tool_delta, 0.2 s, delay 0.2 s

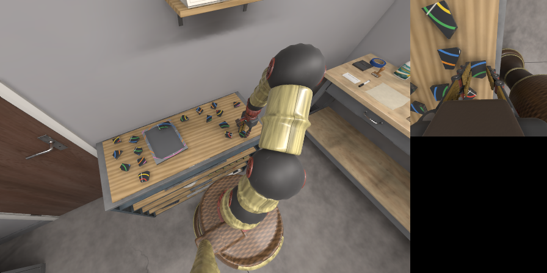R 254 829 526, 1 100 0, 46 0 -89, 39. Base. Camera 870, 0 86 51, 100 0 0

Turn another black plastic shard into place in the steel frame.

R499500500501500500494 B500500500
